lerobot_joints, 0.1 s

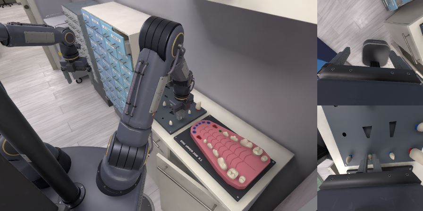R joints -3 22 -30 112 -11 41 -59, 381 -364 815, -1 0 -100, 67 -74 0, 12. L joints -22 24 -5 93 -18 70 25, 456 134 955, 0 0 -100, 0 -100 0, 110. Torso joints 427. Base. Camera -257 -352 1454, 74 11 -66, 11 -99 -4
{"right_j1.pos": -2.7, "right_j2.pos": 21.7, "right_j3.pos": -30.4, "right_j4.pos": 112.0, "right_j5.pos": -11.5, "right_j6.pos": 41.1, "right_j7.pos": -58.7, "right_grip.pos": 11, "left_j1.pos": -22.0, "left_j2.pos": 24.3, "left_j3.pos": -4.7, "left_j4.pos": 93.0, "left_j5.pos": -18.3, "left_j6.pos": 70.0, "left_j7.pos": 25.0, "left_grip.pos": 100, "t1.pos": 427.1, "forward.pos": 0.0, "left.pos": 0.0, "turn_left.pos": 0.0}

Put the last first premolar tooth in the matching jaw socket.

{"right_j1.pos": -3.5, "right_j2.pos": 20.4, "right_j3.pos": -30.6, "right_j4.pos": 111.9, "right_j5.pos": -12.0, "right_j6.pos": 42.5, "right_j7.pos": -58.3, "right_grip.pos": 0, "left_j1.pos": -22.0, "left_j2.pos": 24.2, "left_j3.pos": -4.7, "left_j4.pos": 93.1, "left_j5.pos": -18.3, "left_j6.pos": 69.9, "left_j7.pos": 25.0, "left_grip.pos": 100, "t1.pos": 427.2, "forward.pos": 0.0, "left.pos": 0.1, "turn_left.pos": 0.0}
